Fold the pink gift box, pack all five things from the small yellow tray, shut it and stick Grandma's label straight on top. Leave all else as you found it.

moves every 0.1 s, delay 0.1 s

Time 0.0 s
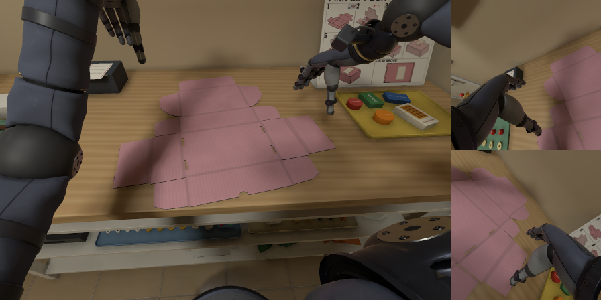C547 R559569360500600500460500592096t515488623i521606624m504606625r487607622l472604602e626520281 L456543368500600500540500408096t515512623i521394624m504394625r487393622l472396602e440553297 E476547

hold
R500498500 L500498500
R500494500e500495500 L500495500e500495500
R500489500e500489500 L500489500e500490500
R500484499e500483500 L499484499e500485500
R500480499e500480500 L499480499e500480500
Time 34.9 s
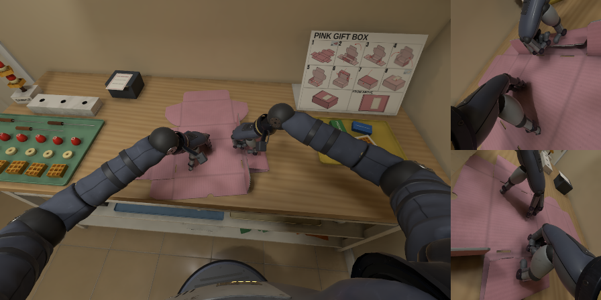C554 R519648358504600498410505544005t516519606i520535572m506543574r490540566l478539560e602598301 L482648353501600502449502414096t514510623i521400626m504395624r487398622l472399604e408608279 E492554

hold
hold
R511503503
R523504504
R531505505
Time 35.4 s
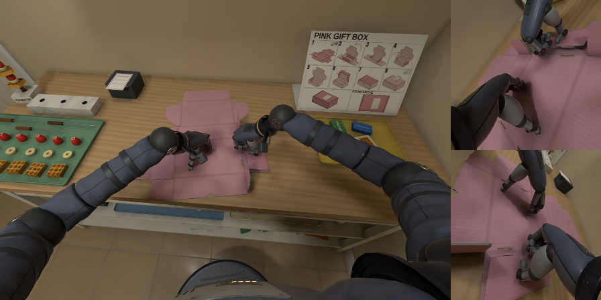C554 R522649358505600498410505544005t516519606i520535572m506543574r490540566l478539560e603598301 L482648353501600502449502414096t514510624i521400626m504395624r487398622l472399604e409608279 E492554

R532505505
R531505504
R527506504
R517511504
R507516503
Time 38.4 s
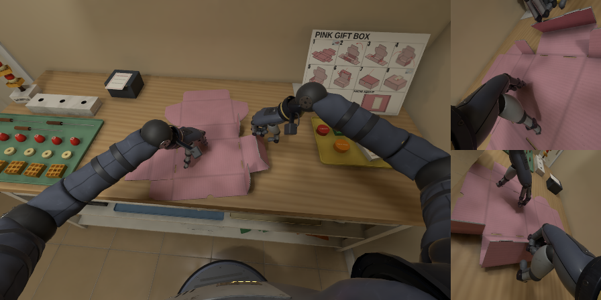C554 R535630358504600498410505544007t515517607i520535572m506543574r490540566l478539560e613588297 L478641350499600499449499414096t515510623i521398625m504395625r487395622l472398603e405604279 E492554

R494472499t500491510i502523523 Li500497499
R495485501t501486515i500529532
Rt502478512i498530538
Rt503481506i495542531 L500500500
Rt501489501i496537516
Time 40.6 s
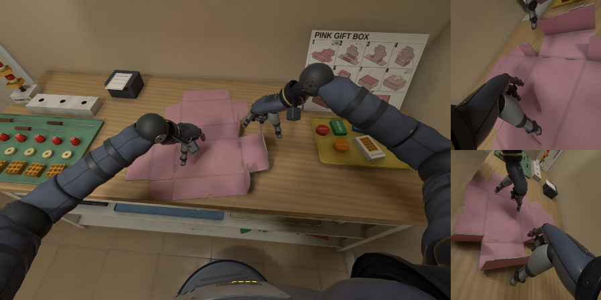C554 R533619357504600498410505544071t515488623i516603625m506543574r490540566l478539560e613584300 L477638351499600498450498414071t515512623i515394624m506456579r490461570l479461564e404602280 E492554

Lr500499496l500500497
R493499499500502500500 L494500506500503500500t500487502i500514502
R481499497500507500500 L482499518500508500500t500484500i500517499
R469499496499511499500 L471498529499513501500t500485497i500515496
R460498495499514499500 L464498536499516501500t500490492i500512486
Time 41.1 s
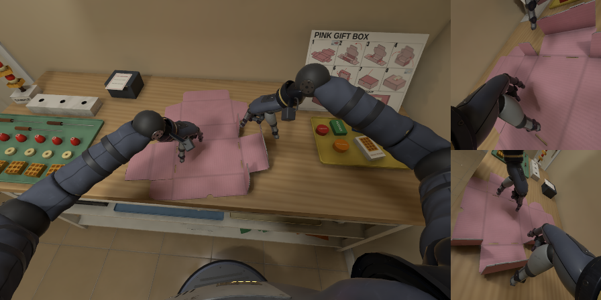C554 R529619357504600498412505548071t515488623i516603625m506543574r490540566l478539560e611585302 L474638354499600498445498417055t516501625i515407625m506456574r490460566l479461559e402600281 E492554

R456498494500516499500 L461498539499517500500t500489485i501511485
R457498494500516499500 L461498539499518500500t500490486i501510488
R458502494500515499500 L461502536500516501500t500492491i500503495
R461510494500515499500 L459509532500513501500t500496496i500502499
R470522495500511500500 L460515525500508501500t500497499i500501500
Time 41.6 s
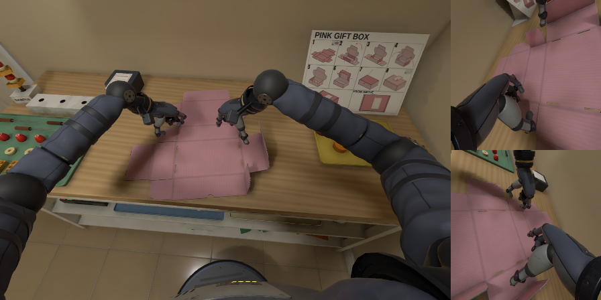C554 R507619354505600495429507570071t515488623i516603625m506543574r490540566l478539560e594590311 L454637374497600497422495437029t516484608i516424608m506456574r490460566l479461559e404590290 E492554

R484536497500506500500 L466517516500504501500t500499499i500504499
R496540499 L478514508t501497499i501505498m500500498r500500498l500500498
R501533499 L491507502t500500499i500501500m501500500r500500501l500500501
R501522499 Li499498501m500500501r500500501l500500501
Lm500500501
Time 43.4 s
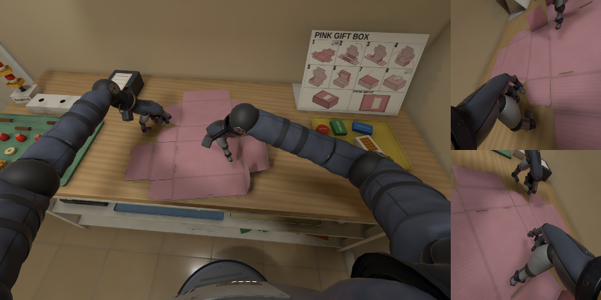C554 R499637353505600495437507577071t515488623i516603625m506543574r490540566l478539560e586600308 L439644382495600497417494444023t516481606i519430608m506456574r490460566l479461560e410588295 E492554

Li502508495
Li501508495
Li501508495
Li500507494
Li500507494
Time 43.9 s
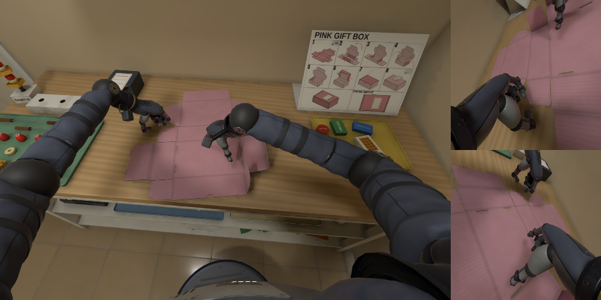C554 R499638353505600495437507577071t515488623i516603625m506543574r490540566l478539560e586600308 L439644382495600497417494444016t516481606i521444600m506456574r490460566l479461560e410588295 E492554

Li499506494
Li499506494
Li499505493
Li499505493
Li500504493
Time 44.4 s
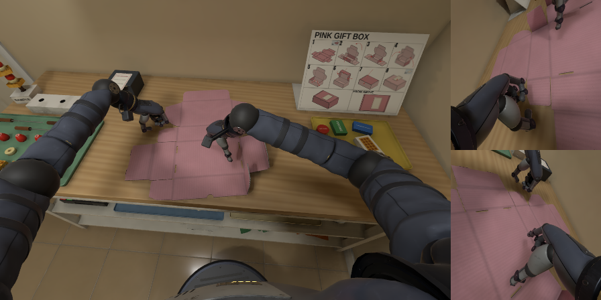C554 R499638353505600495437507577071t515488623i516603625m506543574r490540566l478539560e586600308 L439644382495600497417494444011t516481606i520454590m506456574r490460566l479461560e410588295 E492554

Li500504493
Li500503493
Li500503493
Li500503494
Li500503495
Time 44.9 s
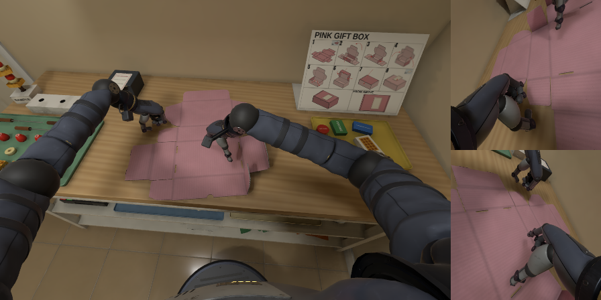C554 R499638353505600494437507577071t515488623i516603625m506543574r490540566l478539560e586600308 L439644382495600497417494444008t516481606i520460579m506456574r490460566l479461560e410588295 E492554

Li499504496
hold
Ri506503500r500497501 Li500502498
Rr499501506
Ri504502500r499501507
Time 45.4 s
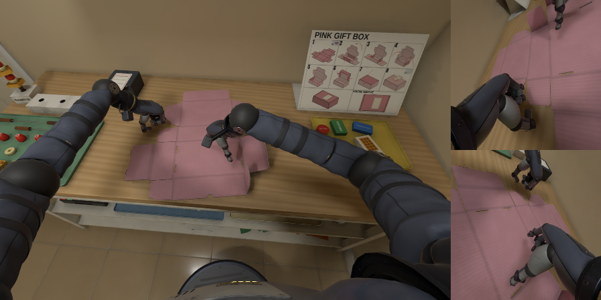C554 R499638353505600494437507577071t515488623i517604624m506543574r490540566l478539560e586600308 L439644382495600497417494444005t516481606i520465573m506456574r490460566l479461560e410588295 E492554

Rr499501507
Rr499502507
Rr499502507
Rr500503507
Rr500503507
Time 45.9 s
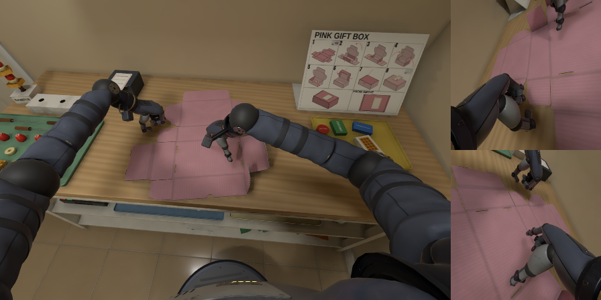C554 R499638353505600495437507577071t515488623i521604625m506543574r488541578l478539560e586600308 L439644382495600497417494444005t516481606i520465572m506456574r490460566l479461560e410588295 E492554

Rr500504507
Rr500504507
Rr500505507
Rr500505506
Rr500506506
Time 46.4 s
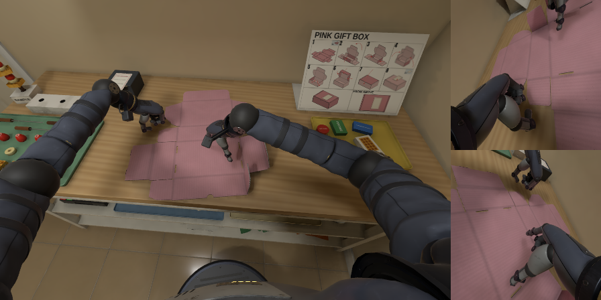C554 R499638353505600495437507577071t515488623i521604625m506543574r489547589l479539560e586600308 L439644382495600497417494444005t516481606i520465572m506456574r490460566l479461560e410588295 E492554

R500502499r500506506 L500502500
R499514499r500507506e500502498 L500510500
R498526500r500507506 L500517500
R498528500r500507505 L500514500
R499523500r500505504
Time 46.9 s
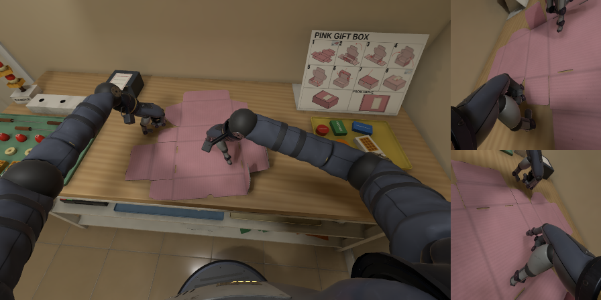C554 R498643353505600494437508577071t515488623i521604625m506543574r489557599l479539560e586601307 L439648382495600497417494444005t516481606i520465572m506456574r490460566l479461560e411589295 E492554

R500517499r500504504
R501516498i501503499
R501516499i502505498r500502503
Ri504506498r499502503
R501515501i506505498r499502503
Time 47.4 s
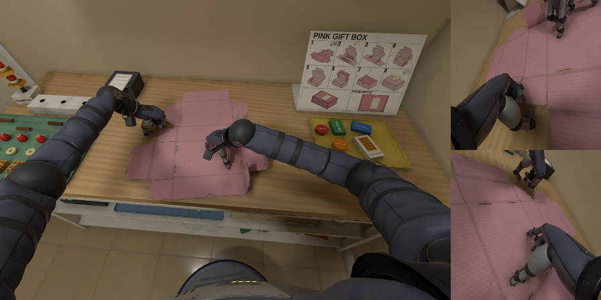C554 R497649354502600498437503578072t515488623i519605624m506543574r489563605l479539560e586604306 L439649383495600497417494444005t516481606i520465572m506456574r490460566l479461560e411590297 E492554

Ri507505498r500502503
Rr500502503
R500513500495500496500t499500500i505504498r500502503
R500513499r500502503 L498502503
Rt499501500i503505498r500502503 L497503505
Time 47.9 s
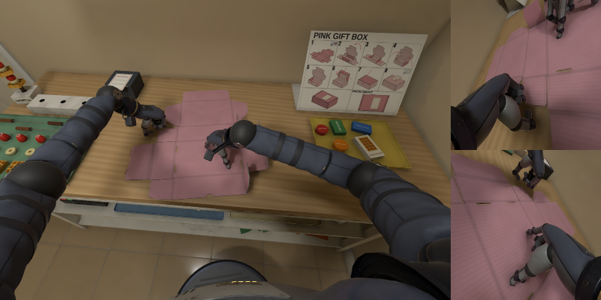C554 R497649354501600498437502578073t516487623i523607624m506543574r488566610l479539560e586604305 L439649382495600497417494444005t516481606i520465572m506456574r490460566l479461560e411590296 E492554

Rt499501500i501505498r500503503
Ri500505498r500503503
Ri498501499r500503503
Rt502501500i498498501r500503502
Rt504503501i499494502r500503502 L499503502
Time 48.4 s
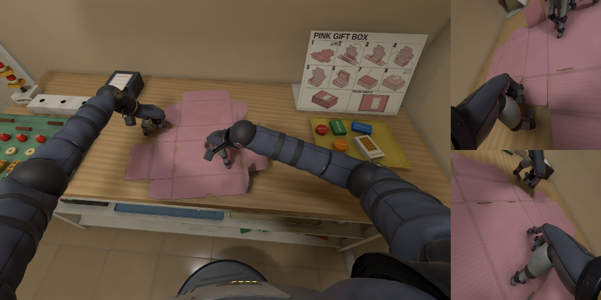C554 R497649353501600498437502578073t514488623i521610623m506543574r488571615l479539560e586604305 L438649383495600497417494444005t516481606i520465572m506456574r490460566l479461560e412589297 E492554

R501515501496500497500t505503501i500495502r500503502 L501508503
R502517501497500497500 L502513503
R502518500 L502514503
Rt497500500i502495502r500503502 L502512503
Rt496504501i503495502 L503508503
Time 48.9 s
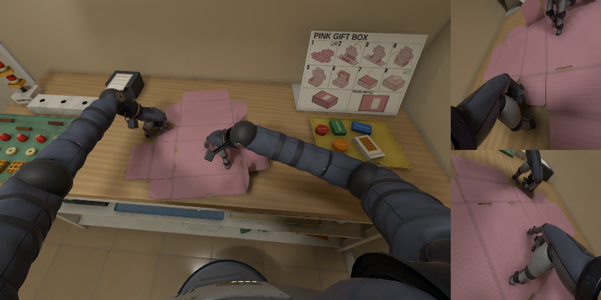C554 R497649354500600499436501577072t517488623i520608623m506543574r488575618l479539560e587605305 L439653383495600497418494444005t516481606i520465572m506456574r490460566l479461560e414590298 E492554

Rt494505501i504495502r500503502 L503505503
Rt493505500i505494502r500503502 L505505503
R503518499496500496500i506494502r500503502 L506505503
Rt494505501i506494502 L507505503
L508505502
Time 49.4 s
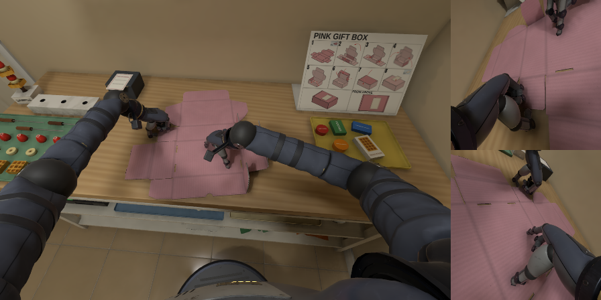C554 R497649354500600499437500578072t514489623i521607624m506543574r488578620l479539560e586605305 L441654384495600497418494444005t516481606i520465572m506456574r490460566l479461560e416591298 E492554

Rt502502501i499495502r499505502
Rt506503501r498507502 L506505503t502499500
Rt508503501i499495502r497508501
Rt508503501i500494502r497510501
Rt509503501i502494502r497511501 L505504503
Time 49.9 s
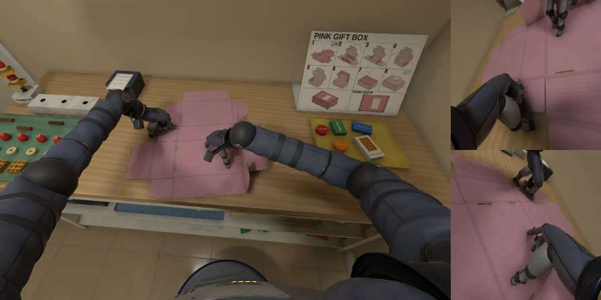C553 R497649354501600500437501578071t514489623i520607624m506543574r487578621l479539560e587605305 L443654384495600497418494444007t514482607i520465572m506456574r490460566l479461560e416591299 E492554

Ri503493502r499511501 L505503503
L505500503500500499500
R502518499 L505497503
L505494503
L506490503
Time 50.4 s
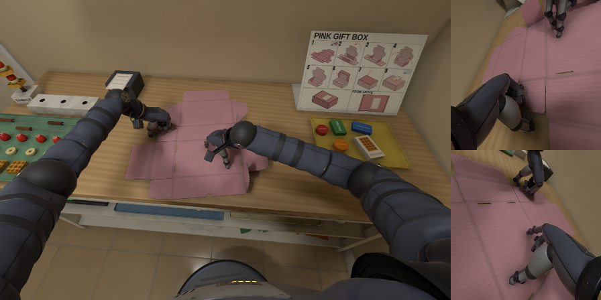C554 R497649354501600500437500577072t517489623i521607624m506543574r486583621l479539560e587605305 L443653384495600497417495444008t514483608i520465572m506456574r490460566l479461560e416591298 E492554

L509488503
L511486503
L516483504
L521481504
L527483504
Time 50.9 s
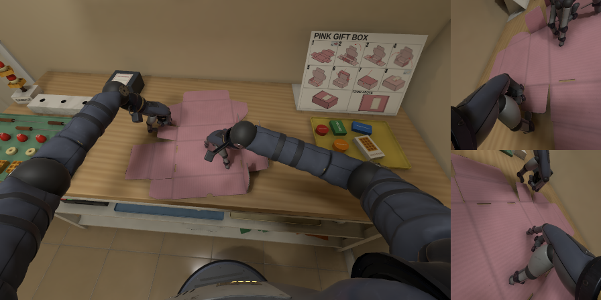C554 R497649354501600500437500578072t518488623i521607624m506543574r486584621l479539560e587605305 L445645384495600498418495444009t513484608i520465572m506456574r490460566l479461560e414589298 E492554

L531488505
L533495505e509497507
L533503504
L530513504
L527520504
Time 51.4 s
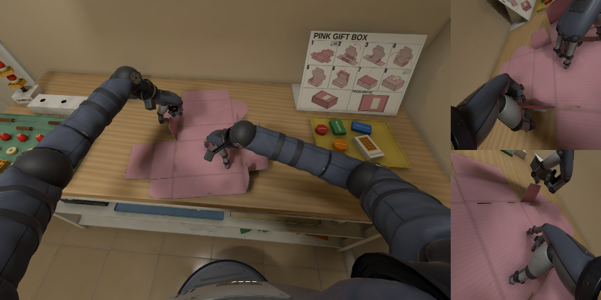C553 R497649355501600500437501578071t518489623i521607623m506543574r486585621l479539560e586605306 L458635386495600498417495444005t515480606i520465572m506456574r490460566l479461560e416586302 E492554

L522524504
L520523504
L519517504
L517519503
L514521504
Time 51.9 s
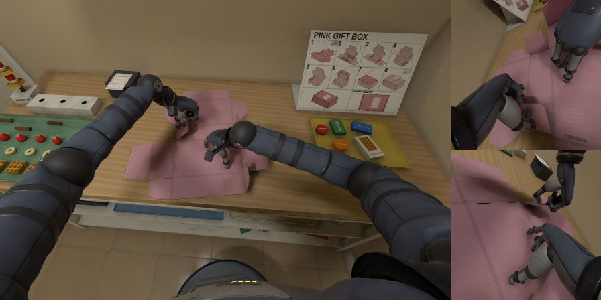C554 R497649354501600500437501577071t518489623i522607623m506543574r486584621l479539560e587604305 L471643386495600497417495444006t516481606i520465572m506456574r490460566l479461560e425589303 E492554

L512522504
L507516503
hold
hold
hold
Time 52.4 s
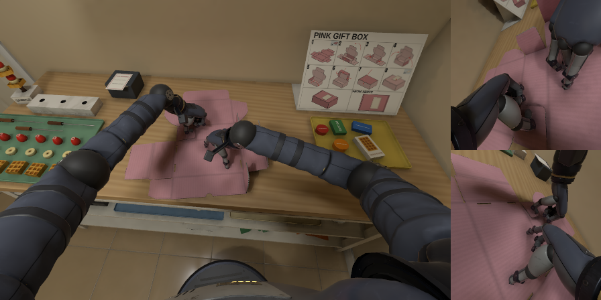C554 R497649354501600500437501577071t518489623i522607623m506543574r486584621l479539560e586604305 L477650386496600497417495444005t516481606i520465572m506456574r490460566l479461560e431591303 E492554

hold
L499504503
hold
L500505503
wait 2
L499488501
L497471497
L489463488e465493493
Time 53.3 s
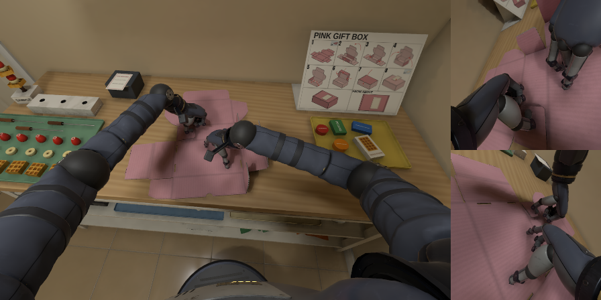C554 R497649354501600500437501577071t518489623i522607624m506543574r486584621l479539560e586604305 L477649386495600497417495444005t516481606i520465572m506456574r490460566l479461560e430590303 E492554

L481466477
L474476468
L471487462
L470500459
L471509457
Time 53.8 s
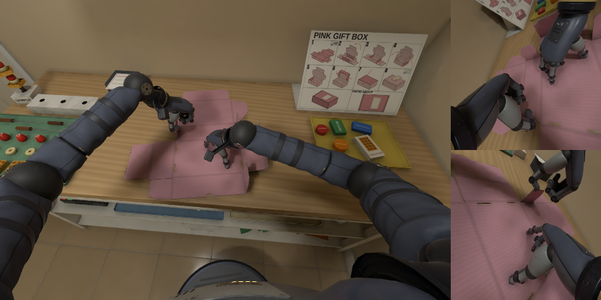C554 R497649354501600500437501577071t518489623i522607624m506543574r486584621l479539560e586604305 L467632371495600498418495444005t516481606i520465572m506456574r490460566l479461560e408590294 E492554

L472515456
L473516457
L473517458
L473517458
L475521459e473493459
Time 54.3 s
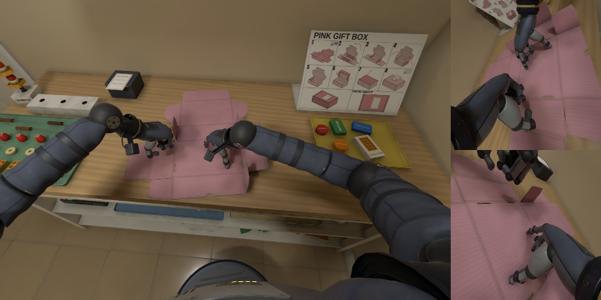C554 R497649354501600500437501577071t518489623i522607624m506543574r486584621l479539560e587604305 L452638347495600498418495444005t516481606i520465572m506456574r490460566l479461560e388593272 E492554

L479526463
L487530474
L495531486
L500524496
L501516501
